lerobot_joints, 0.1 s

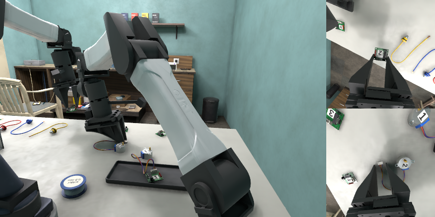R joints 52 49 62 77 98 -48, 358 -12 813, 3 -19 -98, -98 -18 1, 27. L joints 4 31 74 74 77 23, 426 216 888, 0 -23 -97, -32 92 -21, 34. Camera -183 -252 1092, 94 19 -29, 21 -98 2
{"right_j1.pos": 51.8, "right_j2.pos": 49.4, "right_j3.pos": 61.6, "right_j4.pos": 76.6, "right_j5.pos": 97.9, "right_j6.pos": -48.2, "right_grip.pos": 37, "left_j1.pos": 4.4, "left_j2.pos": 31.2, "left_j3.pos": 73.9, "left_j4.pos": 74.1, "left_j5.pos": 76.9, "left_j6.pos": 23.3, "left_grip.pos": 45}

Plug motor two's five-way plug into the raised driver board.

{"right_j1.pos": 51.7, "right_j2.pos": 49.3, "right_j3.pos": 61.6, "right_j4.pos": 76.5, "right_j5.pos": 97.6, "right_j6.pos": -48.2, "right_grip.pos": 37, "left_j1.pos": 4.4, "left_j2.pos": 31.2, "left_j3.pos": 73.9, "left_j4.pos": 74.1, "left_j5.pos": 76.9, "left_j6.pos": 23.3, "left_grip.pos": 32}
